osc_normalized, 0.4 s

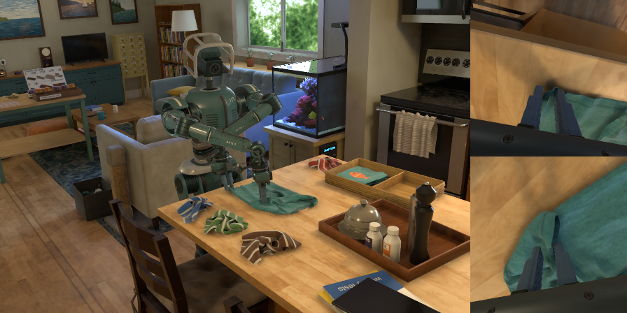R 570 -124 37, 10 1 -99, -90 42 -9, 17. L 343 -135 21, 24 5 -97, 0 100 5, 18. Base. Camera 1931 -1220 843, -77 55 -33, 59 80 -5

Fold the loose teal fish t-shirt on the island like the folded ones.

[0.000, -0.001, -0.004, 0.000, 0.000, 0.000, 0.46, -0.002, 0.000, -0.001, 0.000, 0.000, 0.000, 0.52, 0.000, 0.000, 0.000]
